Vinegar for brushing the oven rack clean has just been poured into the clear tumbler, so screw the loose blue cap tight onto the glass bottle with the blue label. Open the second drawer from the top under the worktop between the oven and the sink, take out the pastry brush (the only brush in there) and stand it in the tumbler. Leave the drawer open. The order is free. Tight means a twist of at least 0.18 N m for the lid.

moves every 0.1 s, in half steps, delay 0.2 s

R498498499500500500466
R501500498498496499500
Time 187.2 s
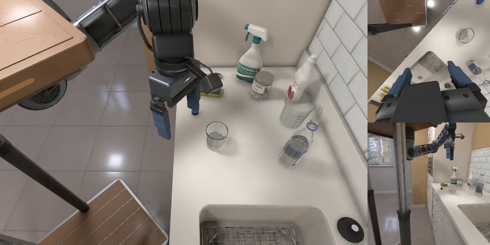C553 R494601321502599486559510580094e478566414

R503504497497490497500
R508514494494480494500
R513526492490468491500
R520534492485456487500
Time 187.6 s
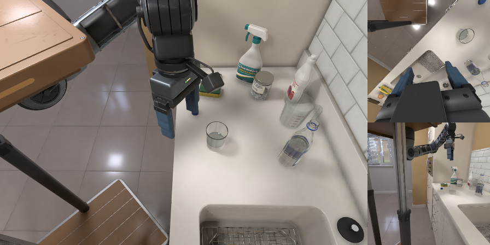C553 R496602321506599484553511584073e477567415

R524540491484446484500e483514522
R528546490482442484500e486514518
R528548490480440485500e489516513
R527548496479438487500
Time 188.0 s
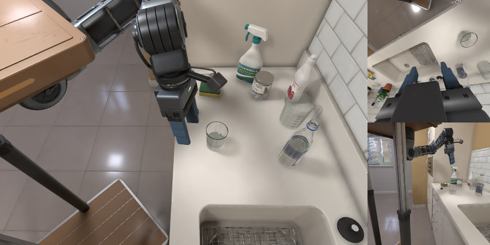C553 R501612319523595479520517597060e474570418

R525548500480438491500
R523546501479438493500
R520544502477438495500
R517542507475440498500
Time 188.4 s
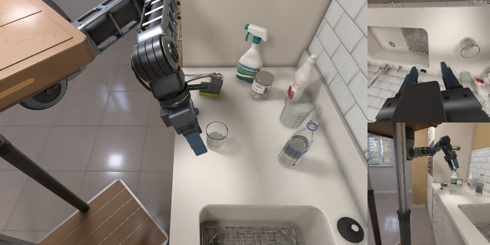C553 R507623319540589479478531592060e474577419

R515542511477440501500
R513540513476438503500
R508538513475440505500
R505534516475440507500
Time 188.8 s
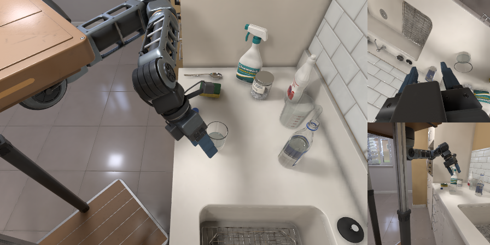C553 R511632321549586484441546567060e475588420

R502532520476440509500
R498532525476440509500
R495530528476440509500e483552507
R492528531475440511500e478548510
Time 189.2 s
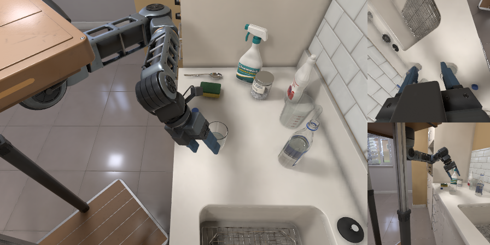C553 R512640326550586490418551526060e474601420

R491526535475440513500e472552510
R487526540477440514500
R485524546477440514500
R481522553477442514500e446542525
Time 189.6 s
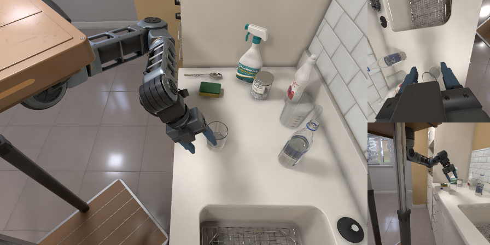C553 R510646333546589495413544478060e468613422

R480522563479442514500e440508537
R481522574481440515500e426510546
R481522584480440517500e414526538
R483524591482440517500e407536533
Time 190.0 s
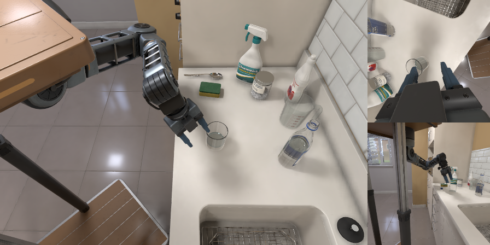C553 R506651347539592499429529436060e455618429

R487526599485440520500e415504536
R494528605487440521500e421484536
R499532607489438522500e431494526
R506536607491440522500e446510512
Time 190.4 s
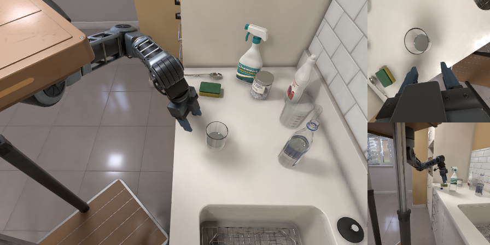C553 R503658368525597501461511408060e436621437

R511538604493440523500e463514505
R514534595493444523500
R513530578494452519500e491498501
R511522558497464516500e500480506
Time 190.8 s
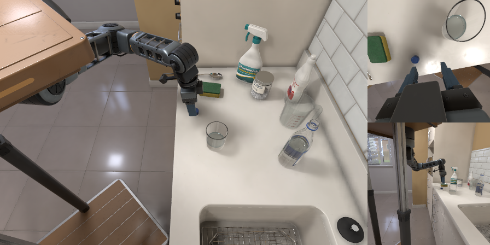C553 R505666390508600501503501400060e427623438

R507512538499476510500e504476508
R503504518501488504500e502480507
R501500504
hold
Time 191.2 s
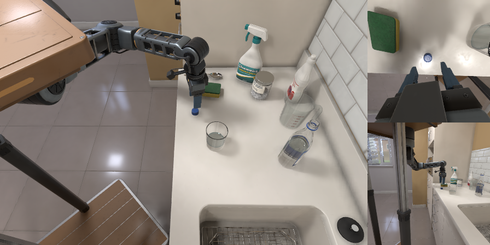C553 R506670399500600500523500403060e427619439

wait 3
R499496497
R499494496
hold
hold
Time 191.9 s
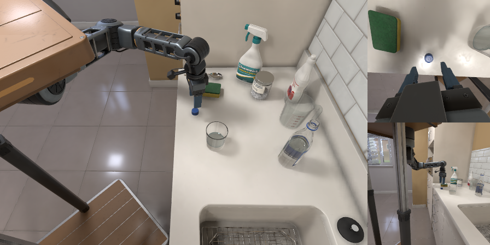C553 R506670399500600500523500403060e427619440

hold
R498508499
R498522499
R500542500
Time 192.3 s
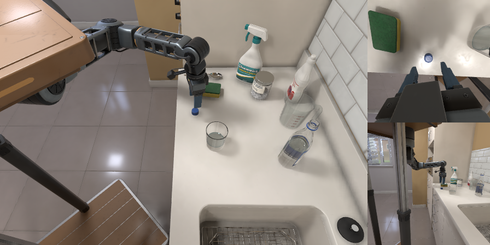C553 R506670399500600500523500403060e427619439

R501558498
R499562497
R498552499e494524492
R498538499e497514495
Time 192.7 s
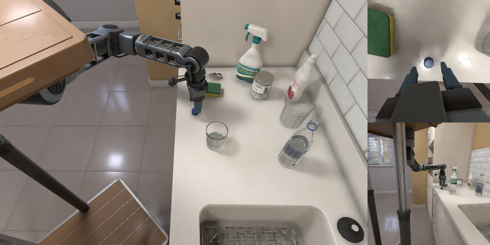C553 R506682399500600500523500403060e426626437

R499524497
R499512497
hold
hold
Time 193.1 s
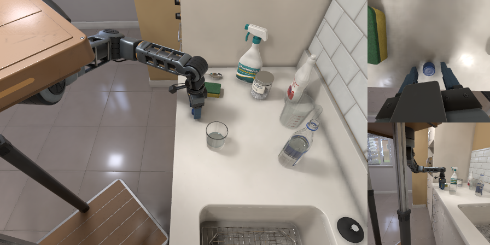C553 R506688399500600500523500403060e425628437

hold
R499496497500500500460
R499496497500500500460
R499496497500500500460
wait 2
R500498500500500500460
R500498500500500500460
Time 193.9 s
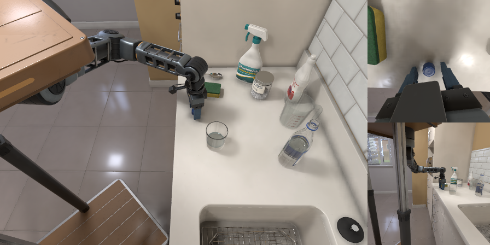C553 R506688399500600500523500403051e425628437

R499496497500500500462
R499496497
hold
R501492498
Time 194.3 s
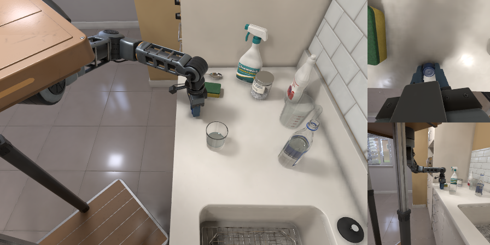C553 R506688399500600500523500403030e425628437

R501480498
R508462496500494500500
R520444492500484500500
R541430484500468500500
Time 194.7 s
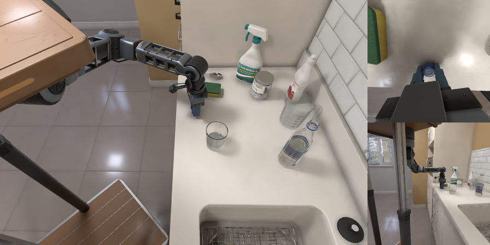C553 R506686399500600500523500403030e426627437

R564420477500452500500e575470490
R579414469500444500500e592462483
R582414461500442500500e595432484
R580416454500442500500e595426478
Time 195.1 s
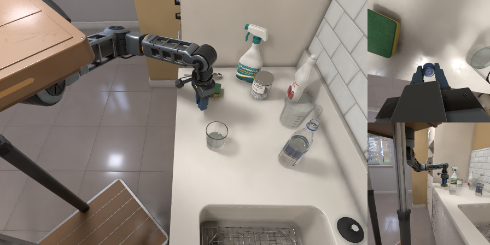C553 R517671396500600500549500413030e440621435

R581416450501442498500e593442467
R578420445500442500500e588434463
R577422443500444500500e585424458
R578422441501444498500e581432450
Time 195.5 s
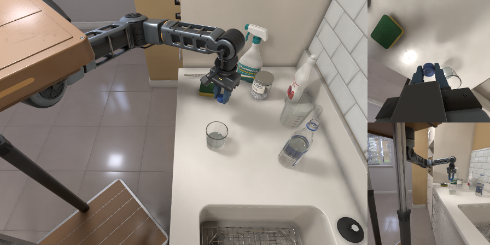C553 R535654387500600500580500441030e460606429

R577424437501444498500e578450441
R576428434501442498500e576458432
R577430430501442498500e574454425
R578434428501442498500e574456414
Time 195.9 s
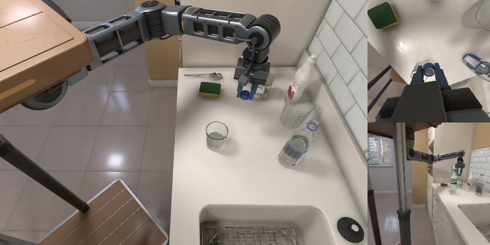C553 R552638374500600500598500478030e478593417

R578438426501440498500e570458407
R577446424501438498500e569458396
R580456421501438498500e559462389
R574472425501442498500e557472382
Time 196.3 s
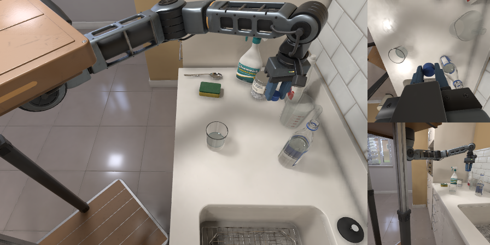C553 R569624359500600500597500522030e494584397

R565482435501450498500e544478388
R549492451501462498500
R533496469501474498500
R516496484501486498500
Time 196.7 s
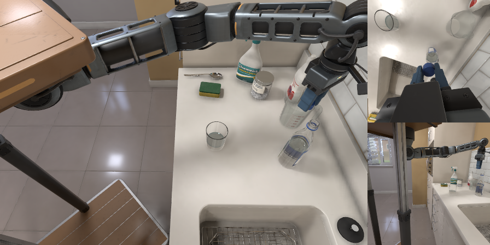C553 R583620346499600500583501556030e502579379

R504498495
hold
hold
hold
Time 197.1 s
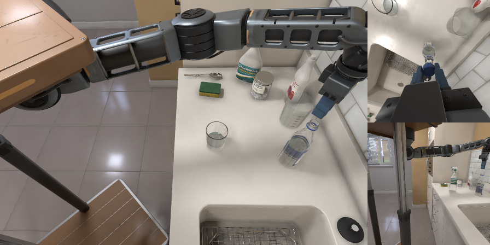C553 R588619341500600500575500566030e505578369

R497496501
R497498501499500497500
R498510499490500491500
R496524501480500483500
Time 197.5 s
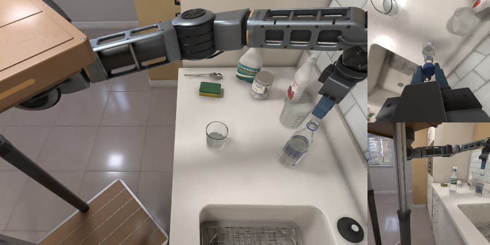C553 R588619341500600500575500566030e505578369

R495528503473500479500
R495526503473500479500
R496522501480500485500
R496518499488500492500e486524531
